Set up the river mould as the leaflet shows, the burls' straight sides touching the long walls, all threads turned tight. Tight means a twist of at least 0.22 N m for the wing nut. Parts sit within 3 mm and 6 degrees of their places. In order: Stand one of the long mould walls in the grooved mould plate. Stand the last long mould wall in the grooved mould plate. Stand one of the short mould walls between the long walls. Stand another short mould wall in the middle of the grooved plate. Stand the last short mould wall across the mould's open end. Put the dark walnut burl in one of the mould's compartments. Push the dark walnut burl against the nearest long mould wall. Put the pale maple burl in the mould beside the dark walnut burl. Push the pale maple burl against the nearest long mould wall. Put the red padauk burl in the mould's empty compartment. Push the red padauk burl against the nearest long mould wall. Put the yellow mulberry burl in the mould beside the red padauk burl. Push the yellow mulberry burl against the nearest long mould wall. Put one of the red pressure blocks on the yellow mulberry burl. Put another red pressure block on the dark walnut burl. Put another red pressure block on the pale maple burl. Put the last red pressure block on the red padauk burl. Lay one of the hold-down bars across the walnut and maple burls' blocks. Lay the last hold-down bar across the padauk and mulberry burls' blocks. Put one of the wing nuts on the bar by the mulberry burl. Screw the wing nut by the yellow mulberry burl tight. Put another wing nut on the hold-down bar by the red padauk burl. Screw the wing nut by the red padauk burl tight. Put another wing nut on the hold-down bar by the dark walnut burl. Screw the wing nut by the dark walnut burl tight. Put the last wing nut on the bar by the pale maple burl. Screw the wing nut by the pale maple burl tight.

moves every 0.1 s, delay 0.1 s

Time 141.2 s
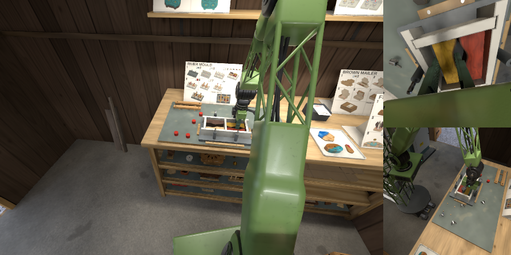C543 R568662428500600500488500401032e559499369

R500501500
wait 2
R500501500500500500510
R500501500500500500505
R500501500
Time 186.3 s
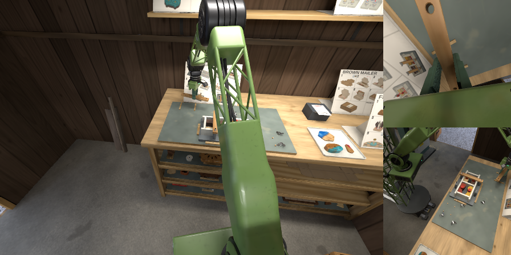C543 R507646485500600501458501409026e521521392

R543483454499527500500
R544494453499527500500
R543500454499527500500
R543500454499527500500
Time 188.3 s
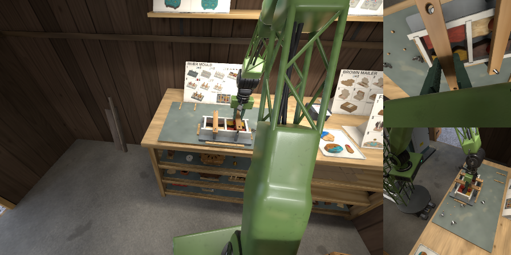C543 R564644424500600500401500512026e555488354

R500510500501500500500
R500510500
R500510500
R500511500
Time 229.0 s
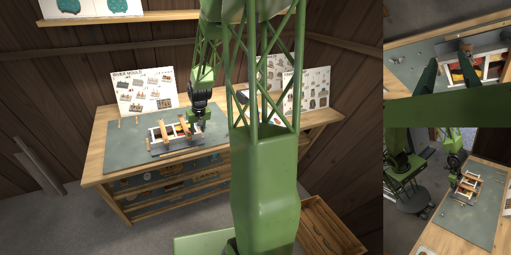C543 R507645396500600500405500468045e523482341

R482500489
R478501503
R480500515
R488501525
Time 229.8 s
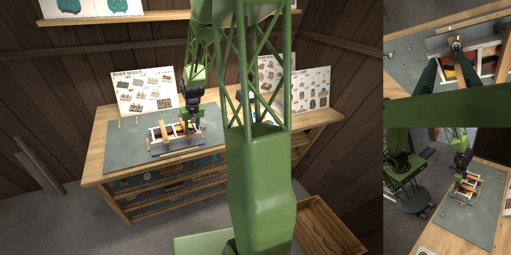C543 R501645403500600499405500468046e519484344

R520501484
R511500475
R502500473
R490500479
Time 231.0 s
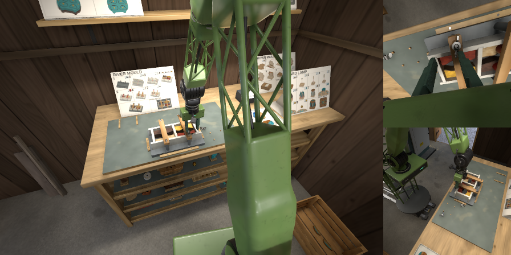C543 R501645403500600500405500468046e518484344

R520500485
R511500476
R502501473
R490500478
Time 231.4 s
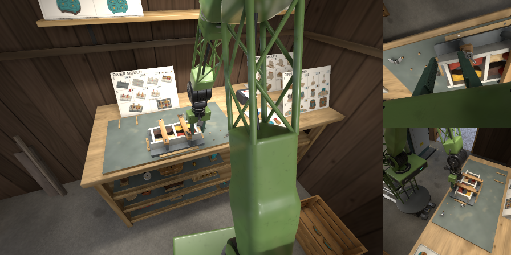C543 R507645396500600500405500468045e522482341

R481500489
R480500502
R483500511
R489501512
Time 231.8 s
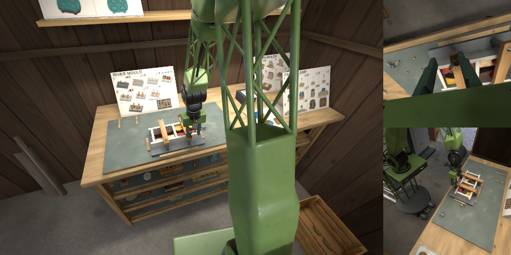C542 R501645394500600500405500468045e519481338

R494501508
R496503503
R495505500
R494508498
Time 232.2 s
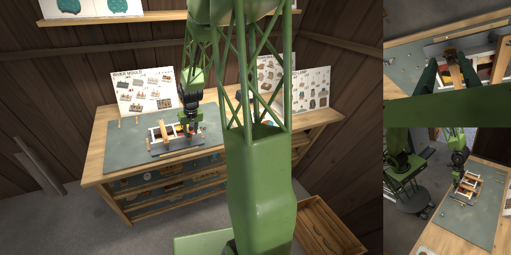C543 R498646396500600500405500468046e517483341

R495509498500500500460
R497506499500500500460
R499502500500500500460
R500500499500500500467
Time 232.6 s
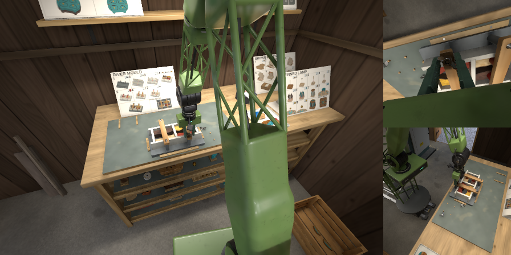C543 R496649396500600500405500468026e515484343

hold
hold
R500500500500502500500
R500500500500510500500
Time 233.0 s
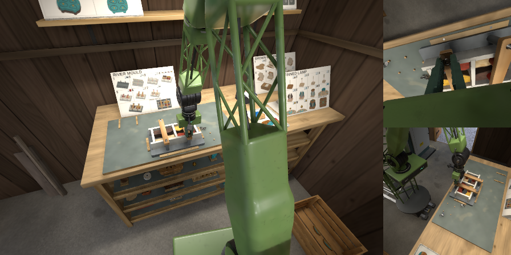C543 R496649395500600500405500468015e515484343

R500500500500520500500
R500500500500530500500
R500500500500537500500
R500500500500540500500
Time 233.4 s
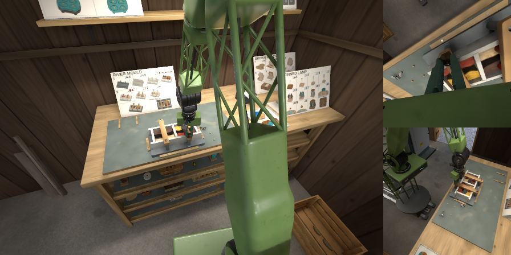C543 R496649395500600500400500502015e515484343

R500500500500541500500
R501500500500538500500
R501500500500531500500
R501500500500522500500
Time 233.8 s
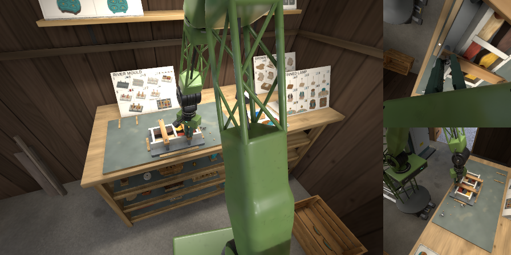C543 R496649395500600500416500555016e515484343

R501500500500512500500
hold
hold
R501500500500501499517
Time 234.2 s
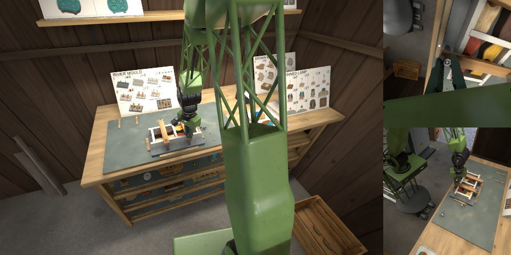C543 R496649396499600500425500566016e515484343

hold
hold
hold
R500499500
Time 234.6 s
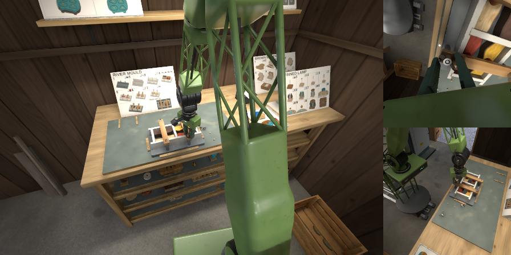C543 R496649396500600500425500567033e515484343

R500490500500499500500
R501479502500496500516
R503477506500485500500
R506482511500474500500
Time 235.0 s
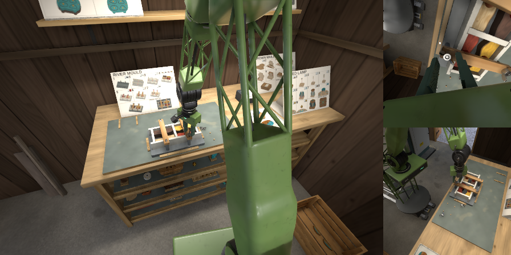C542 R497643396500600500422500563042e516482340

R508490514500467500500
R509497515500463500500
R509500516500462500500
R509501516500462500500
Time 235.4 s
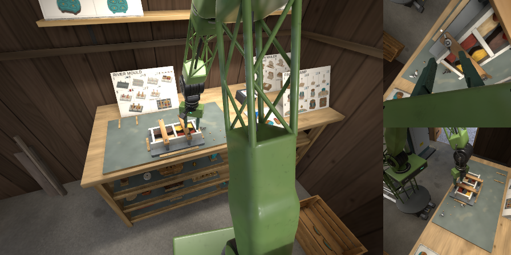C543 R500640402500600500401500517049e519481338

R509500515500462500500
R509500516500462500500
R509500515500462500500
R509500515500462500500
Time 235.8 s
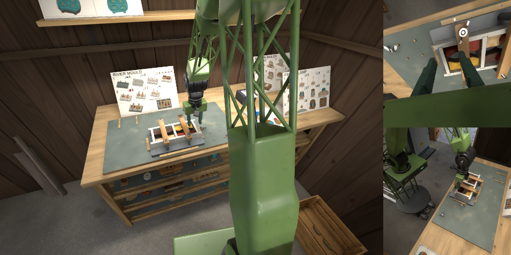C543 R504639409500600500408500461049e521483342

R509500516500462500500
R509500515500462500500
R509500515501462500500
R509500516501462500500
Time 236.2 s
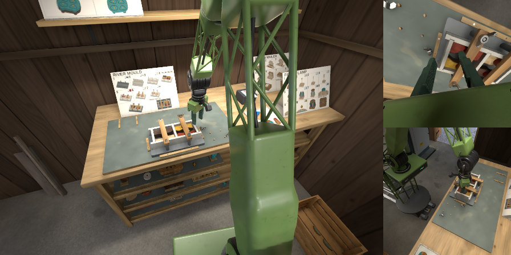C543 R508640415500600499443500418049e524485346

R509500516500462500500
R509500516500462500500
R509500515500462500500
R509501515500462500500
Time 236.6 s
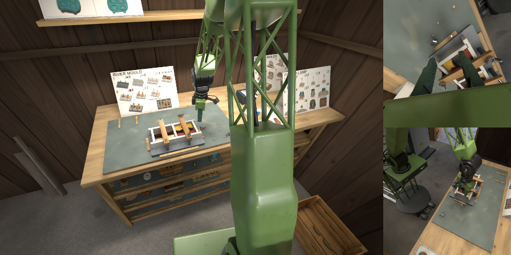C543 R512639422500600500497500400049e526486350

R509505516500462500500
R509510516501461500500
R509519516501461500500
R509529516500461500500
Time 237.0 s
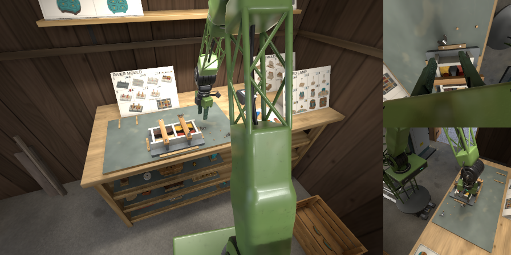C543 R515642429500600500552500415049e527489355

R508535514500467500500
R506536509501477500500
R503529504501487500500
R501518502500494500500
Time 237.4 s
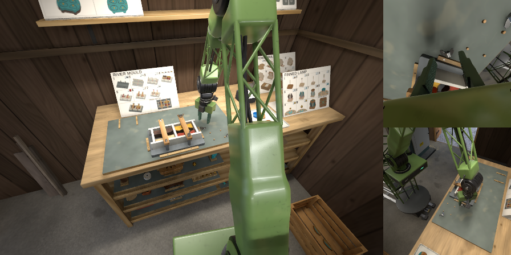C543 R518657434500600500583500444049e528498368

R500508501
R500503500
hold
hold
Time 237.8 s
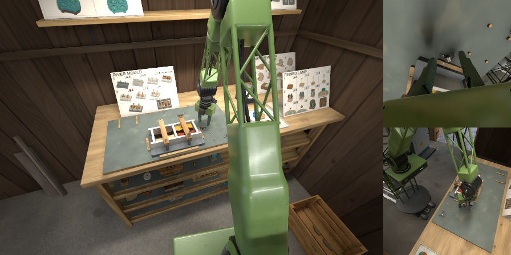C543 R518661434500600500584500446049e528501372

hold
R500507501
R500515501
R499521502
R499521501
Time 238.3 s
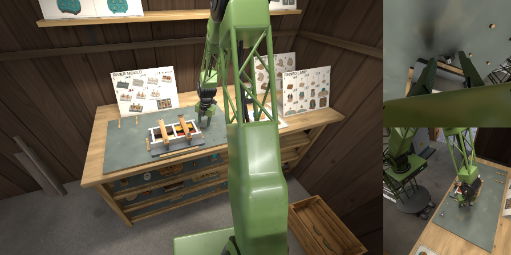C543 R518664434500600500584500446049e527502374

R500515501
R501507500
R500502499
R500502500
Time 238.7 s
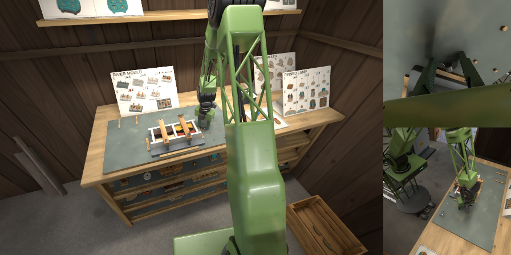C543 R518670435500600500584500446049e527506378

hold
hold
R500501500
R500501500500500500490
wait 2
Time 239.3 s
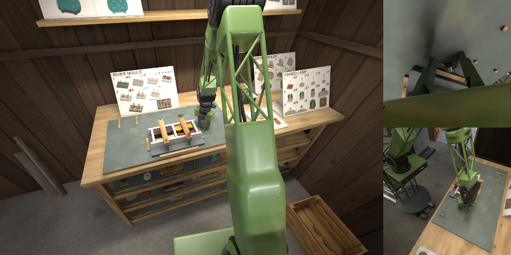C543 R518670435500600500584500446049e527506379

hold
R500499500500500500497
R500495500
R500490500501500500496
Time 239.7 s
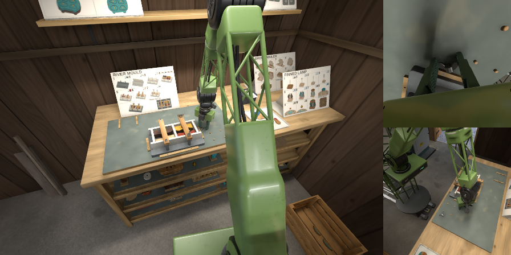C543 R518671435500600500584500446040e527507379

R500477500501500500508
R500464500
R500455499
R500454500499500500500
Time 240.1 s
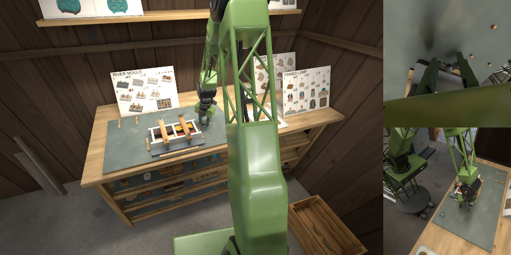C543 R518661435500600501584501446040e527501372

R500456500
R500460500
R500472500
R500485500
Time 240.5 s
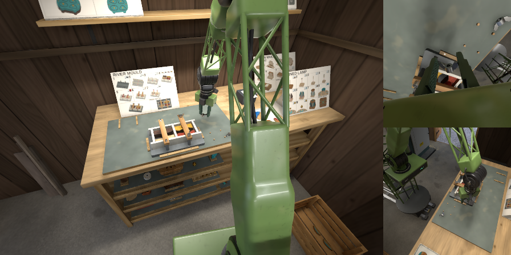C543 R518642435500600500584500446040e529492359

R500494501
hold
hold
hold
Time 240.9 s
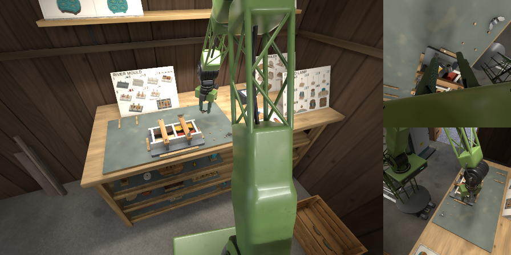C543 R518638435500600500584500446040e530490357

B500500504
B500500514
B500500529
B500500544
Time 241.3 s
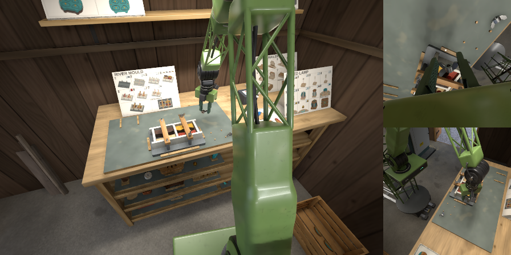C543 R518638435500600500584500446040e530490357

B500500557
B500500566
B500500571
B500500572
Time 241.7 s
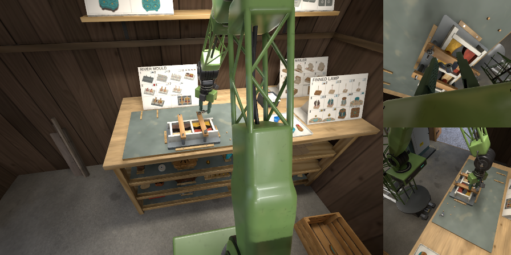C543 R518638435500600500584500446040e530490357

B500500570
B500500565
B500500556
R500500500 B500500543
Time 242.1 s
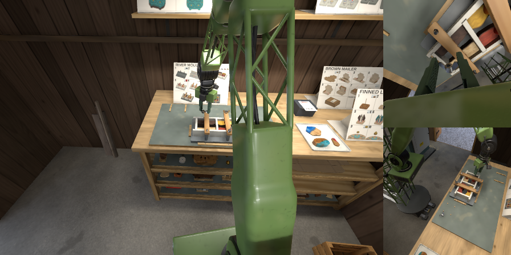C543 R518638435500600500584500446040e530490357

B500500529
B500500514
hold
hold
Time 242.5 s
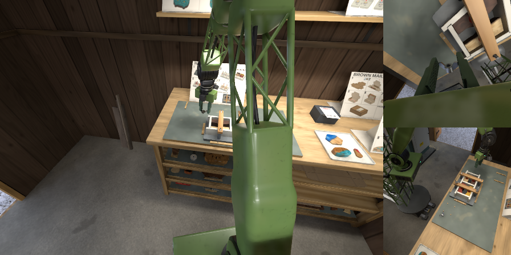C542 R518638435500600500584500446040e530490357

hold
hold
R502500497497502498500
R505500493494505494500
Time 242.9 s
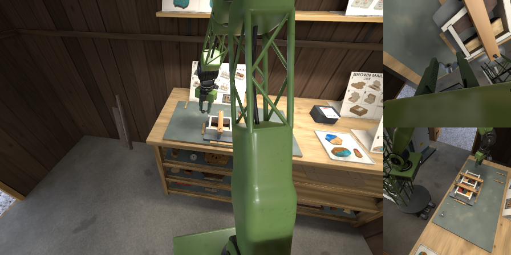C543 R518638435500600500584500446040e530490357

R509500487489510487500
R513499480485514481500
R516498478485516474500
R518497478488516469500
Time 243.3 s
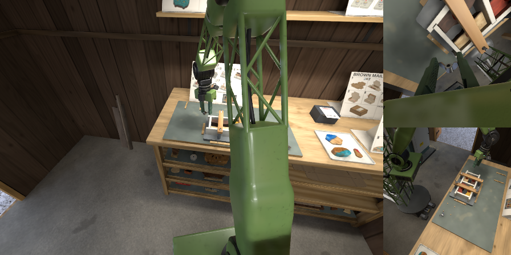C543 R522638429515598484574478437040e526493360

R518495479493514465500
R519494480498512462500
R518493481503509461500
R517493483509505461500
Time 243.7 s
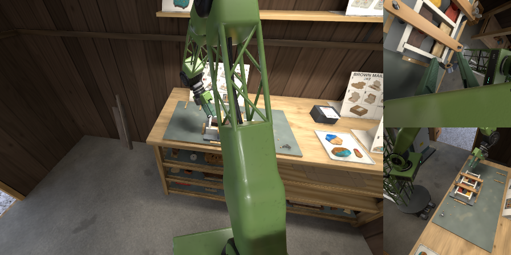C543 R530636420553578467539443428040e516499367

R517492485514501461500
R516492487519497464500
R514492489522493468500
R512492489525490471500
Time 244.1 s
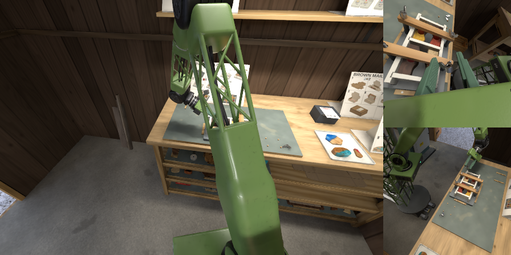C543 R537633413586545477505447415040e504505371

R510493491527487476500
R509494492527485479500
R507496493524485484500
R504500495520486489500
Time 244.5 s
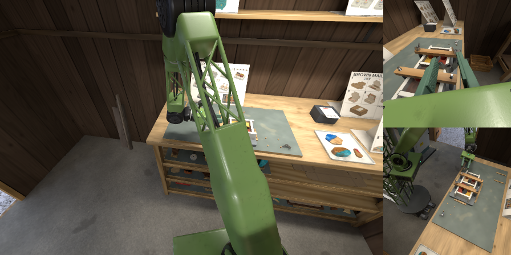C542 R542629410599514505508482402040e494511374

R503507496513490493500
R501518498
R500518500
R500508500
